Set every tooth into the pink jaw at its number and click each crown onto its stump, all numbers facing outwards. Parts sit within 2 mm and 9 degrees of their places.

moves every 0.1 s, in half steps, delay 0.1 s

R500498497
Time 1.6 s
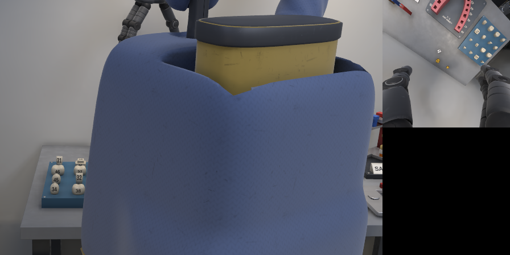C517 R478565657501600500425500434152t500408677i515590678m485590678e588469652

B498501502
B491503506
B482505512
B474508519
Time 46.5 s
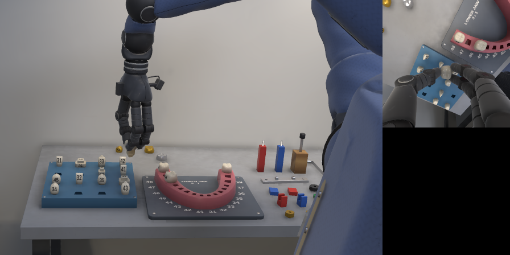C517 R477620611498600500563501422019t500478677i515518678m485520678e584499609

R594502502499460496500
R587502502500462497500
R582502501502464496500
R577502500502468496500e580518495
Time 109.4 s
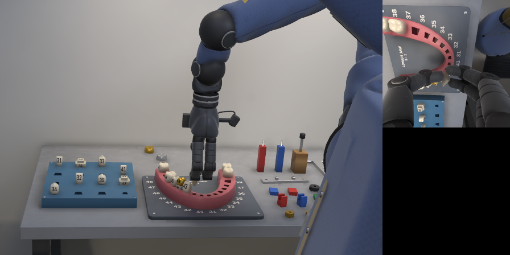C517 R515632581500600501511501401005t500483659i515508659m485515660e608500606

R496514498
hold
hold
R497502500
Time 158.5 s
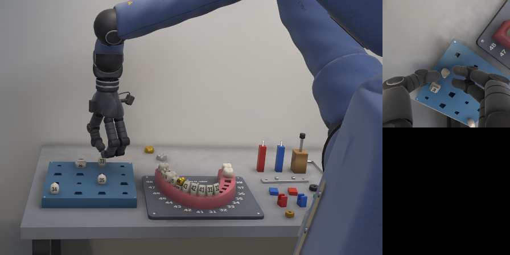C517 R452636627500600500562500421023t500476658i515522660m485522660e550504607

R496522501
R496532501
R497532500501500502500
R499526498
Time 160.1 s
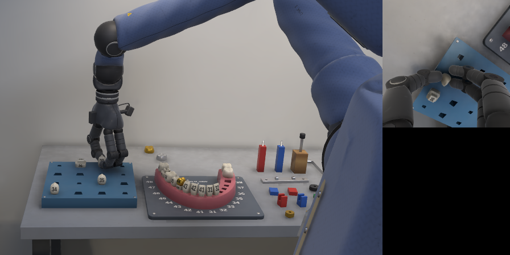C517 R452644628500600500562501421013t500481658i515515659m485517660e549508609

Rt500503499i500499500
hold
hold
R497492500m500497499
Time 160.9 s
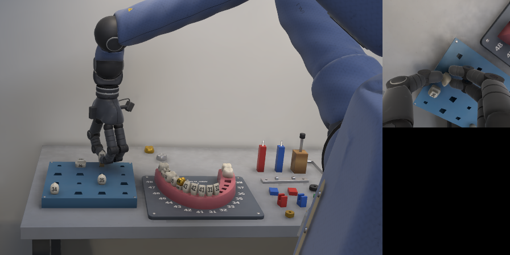C517 R452638628499600501562501421011t500482658i515514659m485518660e550505608

R503436497
R520438487499494498500e537482498
R541452475500484497500e558486505
R571472461502474499500e583492511
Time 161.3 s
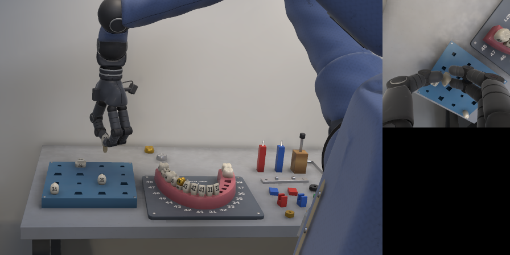C517 R455627626500600500564501423011t500482658i515514659m485518660e554500606

R592490452500468497500
R604500445499464498500
R607502442499462498500
R606502443499464498500
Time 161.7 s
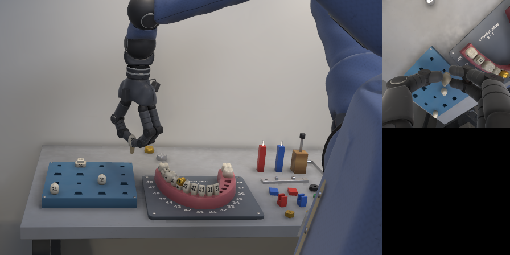C517 R478624615499600501583502444011t500482658i515514659m485518660e580498608

R598502447500466497500
R592504449499468496500
R586502454499470496500
R582502455499472496500
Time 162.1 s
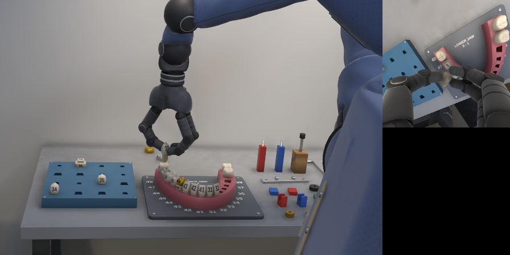C517 R498625604499600501593501464011t500482658i515514659m485518660e600502609

R580502456500472497500e581486476
R583502454500470497500e567434443
R586498454500468497500e570430437
R582502455499470498500e577472456
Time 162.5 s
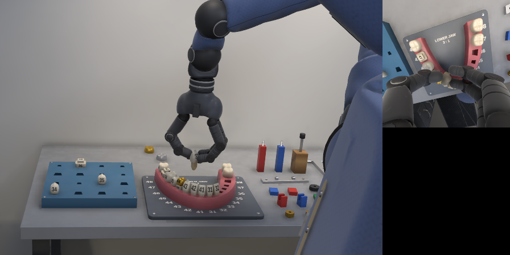C517 R516625595499600501599501486011t500482658i515514659m485518660e614491599

R571514464499474498500e575506478
R548532477499484498500e550522498
R524540486499492498500
R508538491
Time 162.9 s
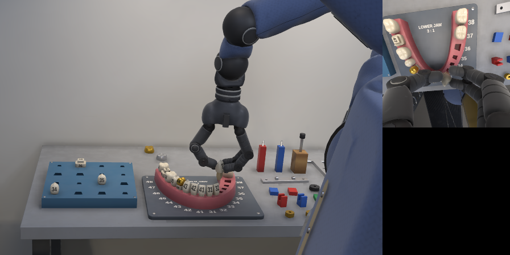C517 R528630590499600501600501499011t500482658i515514659m485518660e624493598

R501526494
R497512497
R496504498
R497502500
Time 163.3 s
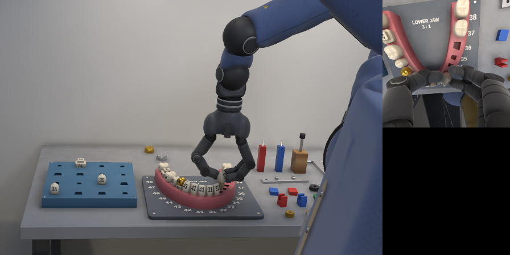C517 R528633589499600501600501499011t500482658i515514659m485518660e623495599

hold
hold
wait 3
R495498497
hold
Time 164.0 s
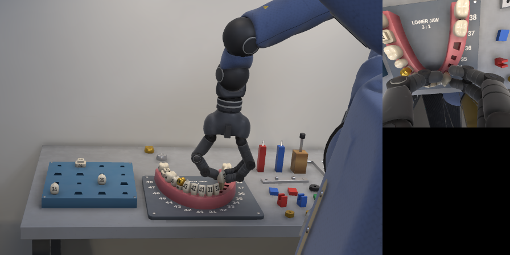C517 R528634589499600500600501499011t500482658i515514659m485518660e623495599

hold
hold
R496502498
R497504497499500498500
R497506497
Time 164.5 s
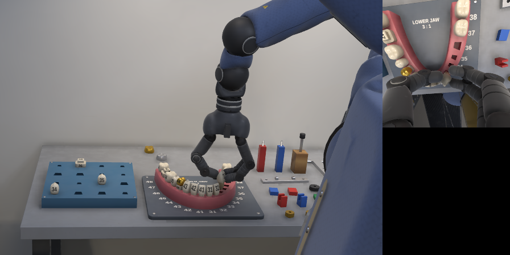C517 R528634589499600500600501499011t500482658i515514659m485518660e622496600

R497508497
R496510498
R496510498
R496510498
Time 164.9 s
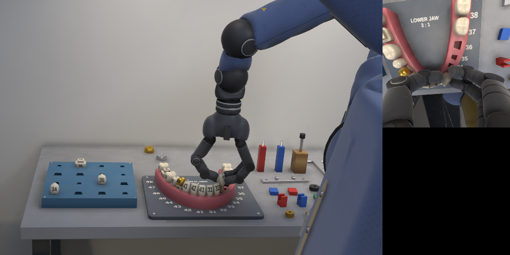C517 R528636589500600500600500499011t500482658i515514659m485518660e621497601

R497510500
R497510500
R496510498
R496510498
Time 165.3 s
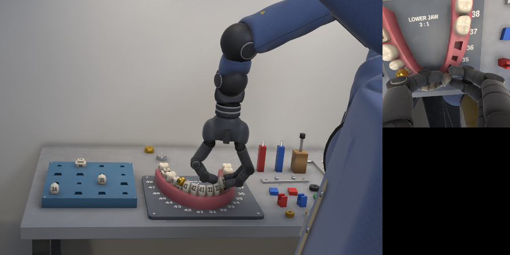C517 R528637589500600500600500499011t500482658i515514659m485518660e621498602

R496510498
R497510497
R497512497
hold
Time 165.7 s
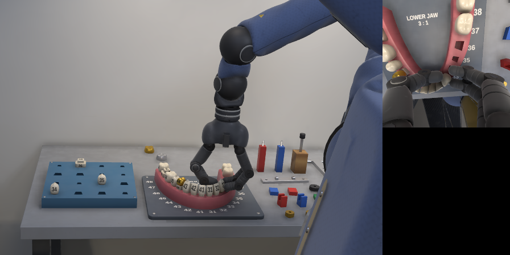C517 R528640589500600500600500499011t500482658i515514659m485518660e620500603

R496504498
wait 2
Rt500502499m500497499
R496500498t500501500m500499500
R496496498t500499500i500501500m500501500
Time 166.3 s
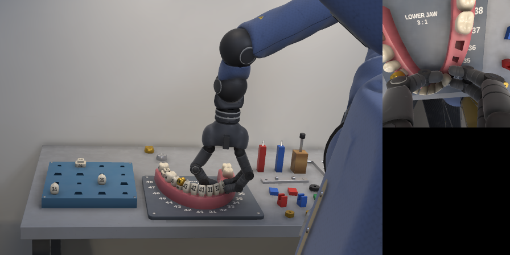C517 R528640589500600500600500499011t500482658i515514659m485518660e620500603

R496492498t500497500i500503500m500502500
R496478498t500496500i500504500m500504500
R493462498500502500500t500496500i500506500
R473456496500506500500t500497500i500505501
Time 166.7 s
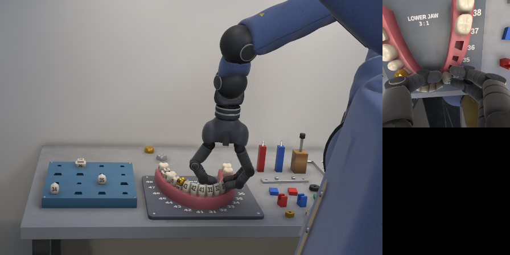C517 R528636589500600500600500499018t500478658i515518659m485521661e621497601

R449460494499508498500i500504501
R433478493499512498500e460524527
R427492492500516500500e461560547
R424500492500518500500i500501501e455560549
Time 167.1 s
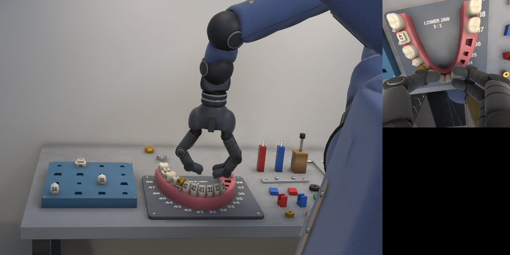C517 R516630587500600500600500490022t500477658i515521659m485522661e612500605

R424500492500518500500e446540535
R421500491500520500500
R423500490500520500500
R416498491501520502500
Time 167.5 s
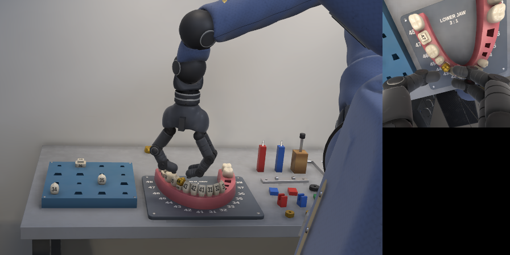C517 R502631586501600500597499478023t500477658i515522660m485522661e599501609

R408498491500522503500
R400498490500524503500
R387500490500528503500
R378500488500532503500
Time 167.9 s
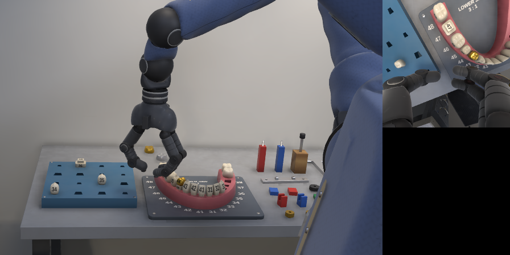C517 R479630584501600500591499459023t500477658i515522660m485522661e572494605

R372500487498532501500
R369498487500532503500
R372498487500532503500
R380500488500532503500e413522488
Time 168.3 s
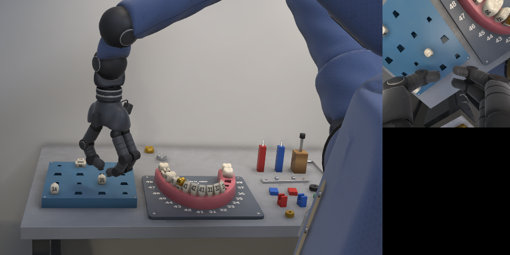C517 R456630581501600500581499441023t500477658i515522660m485522661e552492600

R393502491500532503500e429548508
R405506494500530503500e441548509
R429516495500524503500e453536505
R448524493501516502500e466528502
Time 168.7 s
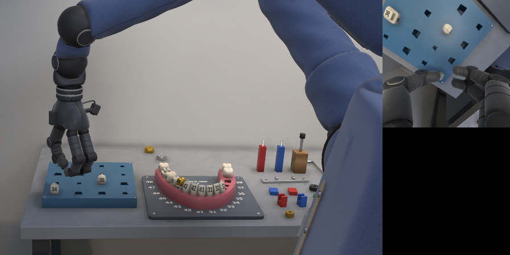C517 R435631580501600499566499425023t500477658i515522660m485522661e533497597

R473526496501508502500e483524508
R489522499501504502500
R497512500
R499508498
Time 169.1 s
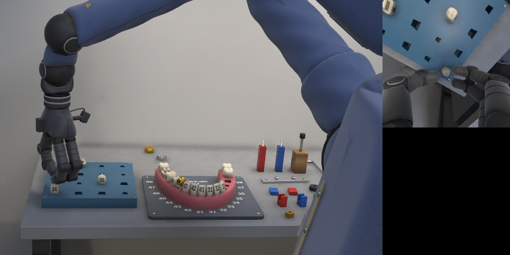C517 R430636579500600500561500421023t500477658i515522660m485522661e526501596

hold
hold
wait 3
R500502500
hold
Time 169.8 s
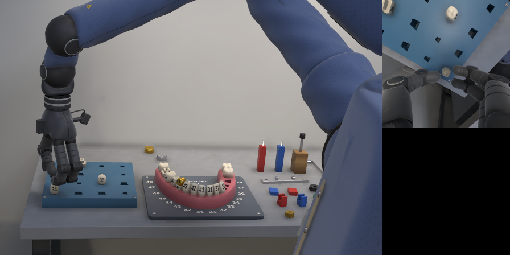C517 R430637579500600500561500421023t500477658i515522660m485522661e526501596

hold
hold
R500514500
R503524500
R501532502
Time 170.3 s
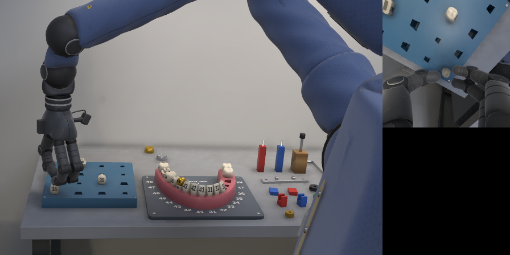C517 R431638579500600500561500421023t500477658i515522660m485522661e526502596

R498530501
R497524500
R499516498
hold
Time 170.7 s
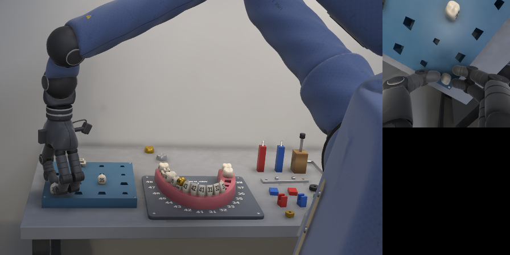C517 R431643579500600500561500421023t500477658i515522660m485522661e525504597

hold
Rt500504501i500496500m500495500
Rt500505501i500495500m500494500
Rt500505500i500495500
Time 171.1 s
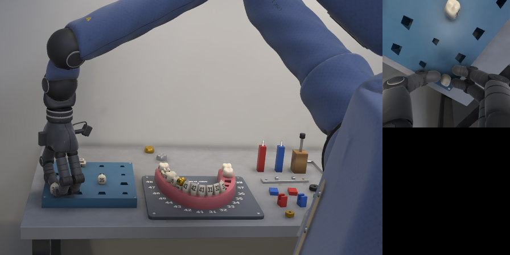C517 R431644579500600500561500421019t500478659i515520660m485520661e525505597

Rt500504500i500495500m500494500
Rt500499499i500498500m500499499
Rt500500498i500499499m500497498
Rt500502498
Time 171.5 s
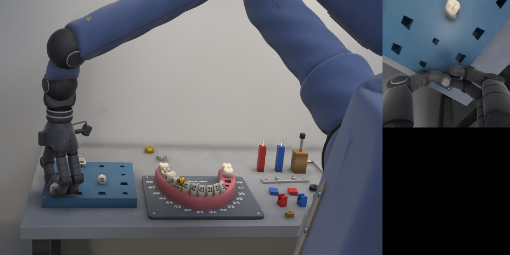C517 R431644579500600500561500421013t500481660i515515660m485517661e525505597

hold
Rt500503499i500499500m500497499
Rt500503499m500496499
hold
Ri500499500
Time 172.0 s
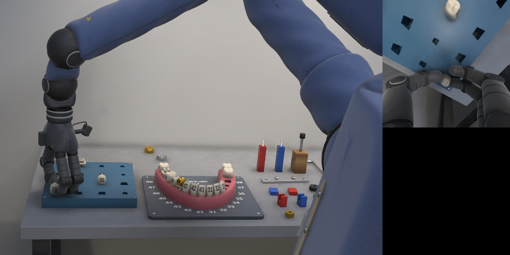C517 R431644579500600500561500421012t500481659i515515659m485517661e525505597

R497494497
R497484497
R499470498
R499460498
R499446498
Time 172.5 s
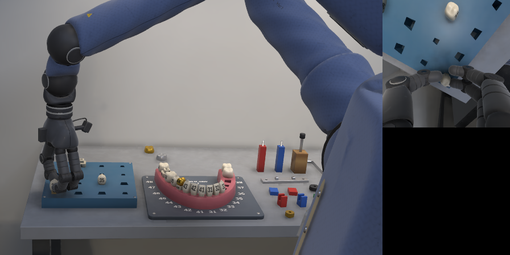C517 R431640579500600500561500421012t500481659i515514659m485517661e526502596

R503436500500498500500e532480502
R522438502500492500500
R549452507499484498500
R581472512500474497500
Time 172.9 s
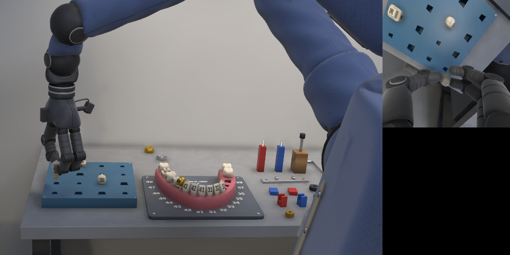C517 R434627580499600500564500423012t500481659i515514659m485517661e536496597

R605490513502466499500
R621500516502462499500e624512546
R626502517500460497500
R627504518500458497500
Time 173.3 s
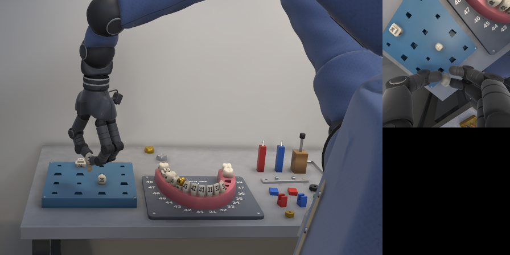C517 R458624583499600500581501442012t500481659i515514659m485517661e559495604

R626502517500460497500
R621502516500462497500
R609502515500464497500e623548529
R597502512500468497500e614554527
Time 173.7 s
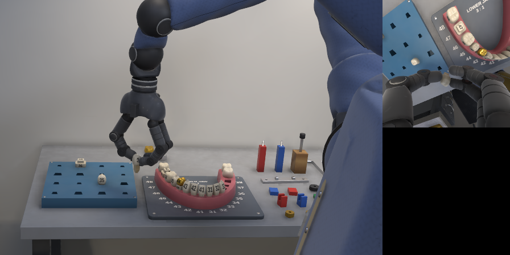C517 R481624587499600500593501464012t500481659i515514659m485517661e580499609

R586502511502472496500e602554521
R576502511502476496500
R570502511502478496500
R564500510500478497500
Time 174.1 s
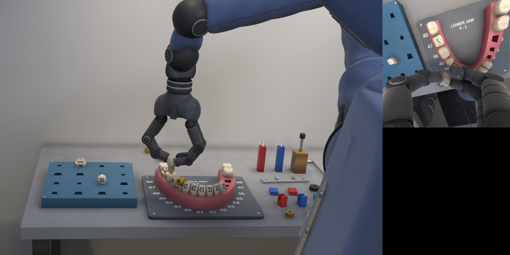C517 R502625590499600500599501487012t500481659i515514659m485517661e605511613

R559500507500480497500e576550506
R553502506500482497500e568518492
R552500507502482496500e562484476
R557502508502480496500e570462462
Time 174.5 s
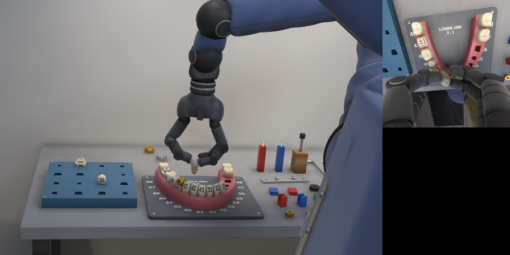C517 R515625591499600500600501502012t500481659i515514659m485517661e618513611

R569506509502478499500e576444444
R566516509500480500500e569448445
R547530508500488500500
R524540504
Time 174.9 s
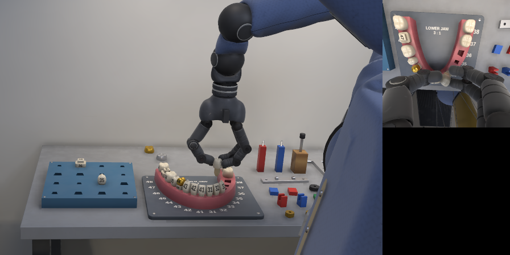C517 R528627593500600500599500516012t500481659i515514659m485517661e629504602

R505536503
R498522501
R496508498502500499500
R497502497
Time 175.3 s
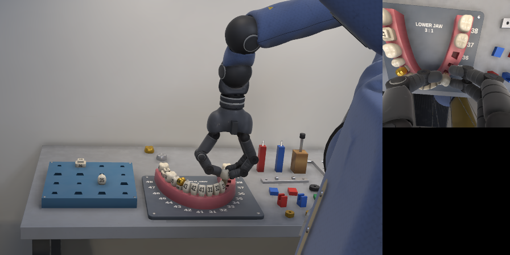C517 R531634594500600500599500517012t500481659i515514659m485517661e629507604

hold
hold
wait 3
R495498497
hold
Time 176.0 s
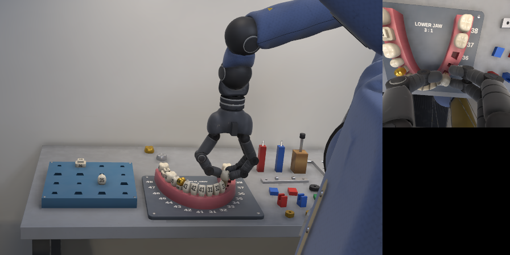C517 R531634594500600500599500517012t500481659i515514659m485517661e629507604

hold
R496500498
hold
Rt500503499m500495498
R496502498
R497504500500498500500
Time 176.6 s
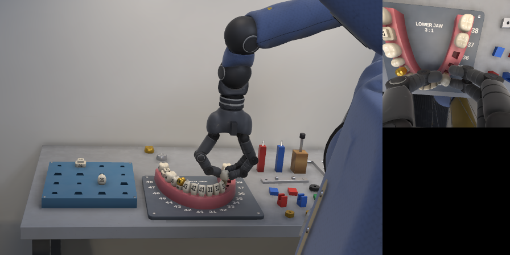C517 R530634594500600500599500517012t500481659i515514659m485517661e629507604

R497506500
R497508500
R496510498
R496510498
